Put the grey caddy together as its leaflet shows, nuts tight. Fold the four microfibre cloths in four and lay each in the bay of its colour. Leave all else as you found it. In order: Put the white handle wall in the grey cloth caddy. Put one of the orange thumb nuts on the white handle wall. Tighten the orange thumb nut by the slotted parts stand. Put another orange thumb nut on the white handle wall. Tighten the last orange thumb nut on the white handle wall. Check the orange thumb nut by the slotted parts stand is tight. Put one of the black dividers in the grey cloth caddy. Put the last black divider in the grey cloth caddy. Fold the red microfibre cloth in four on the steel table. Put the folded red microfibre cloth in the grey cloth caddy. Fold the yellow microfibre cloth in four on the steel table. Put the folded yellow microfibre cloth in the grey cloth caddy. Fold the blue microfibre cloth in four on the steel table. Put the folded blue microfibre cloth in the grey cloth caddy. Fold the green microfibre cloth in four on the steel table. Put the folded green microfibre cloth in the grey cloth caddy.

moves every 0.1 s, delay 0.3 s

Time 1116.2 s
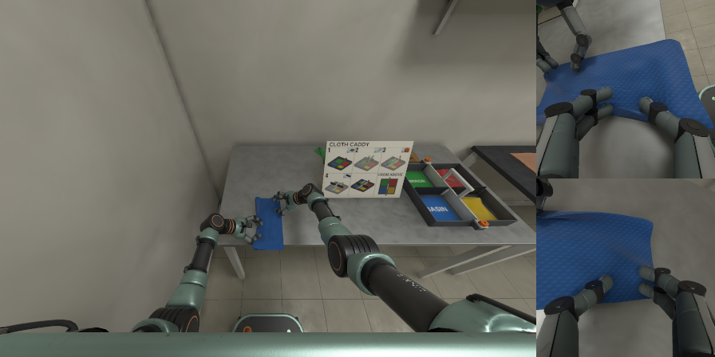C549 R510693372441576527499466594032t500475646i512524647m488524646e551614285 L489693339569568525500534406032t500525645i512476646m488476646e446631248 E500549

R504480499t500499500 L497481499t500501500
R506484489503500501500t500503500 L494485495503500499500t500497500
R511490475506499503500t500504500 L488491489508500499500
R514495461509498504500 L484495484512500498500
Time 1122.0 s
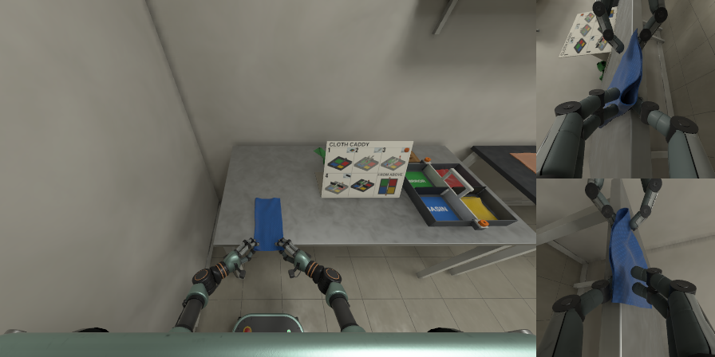C549 R512697322426522564499405531013t500485645i512514646m488515646e556633224 L485696322573521565500595469013t500515645i512486646m488484646e442633223 E500549

Ri500502501m500501501 Lt500496499i500504499m500504499
Rt500495502 Lt500498500i500502500m500501500
Rt500503501i500496501m500497501 Lt500496499i500504499m500503500
Rm500496500 Lt500490496i500508497m500508498
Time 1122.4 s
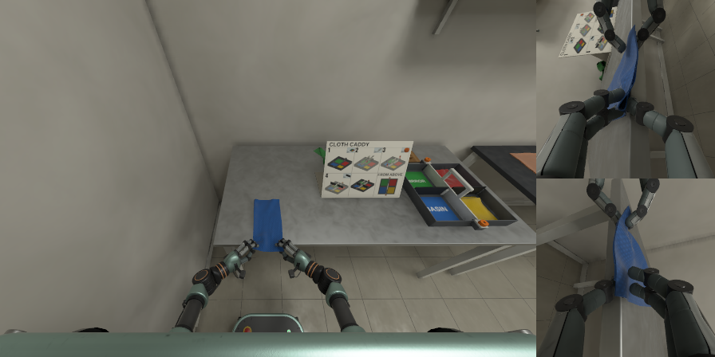C549 R512697322426522564499405531009t500487645i512513646m488513646e557633224 L485696321573521565500595469000t500508643i512491645m488491644e442633223 E500549

Rt500506500i500495500m500495500 Li500509496m500509497
Rt500507500i500494500m500495500 Lt500489495
Rt500507499i500494499m500495500
Rt500507499i500494500m500495500
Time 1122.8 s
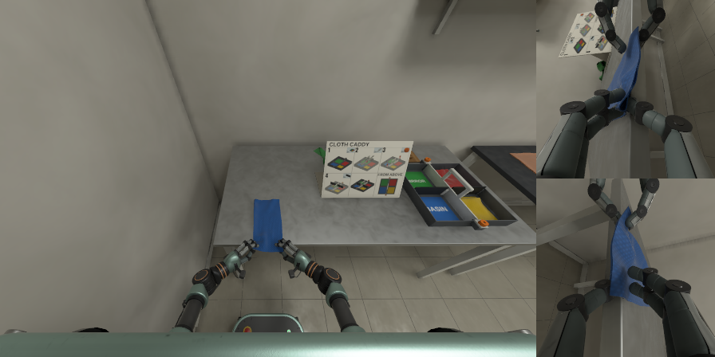C549 R512697322426522564499405531005t500488646i512509647m488510647e557633224 L485696322573521565500595469000t500507643i512492645m488491645e442633223 E500549

Rt500509498i500493499m500493499
Rt500504498m500492499
Rt500506497i500496498m500496498
Rt500513494i500491496m500491496
Rt500520491i500487493m500487493
Rt500523489i500484492m500484492 L500500501
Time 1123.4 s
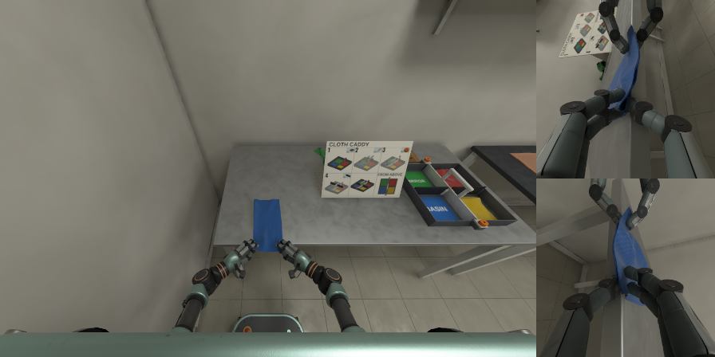C549 R512697322426522564499405531000t500489647i512505648m488507648e557633224 L485696322573521565500595469000t500507643i512492645m488491645e442633223 E500549

hold
Ri500485493
Lt500493497i500507498m500506498
Lt500497499i500503499m500502499
hold
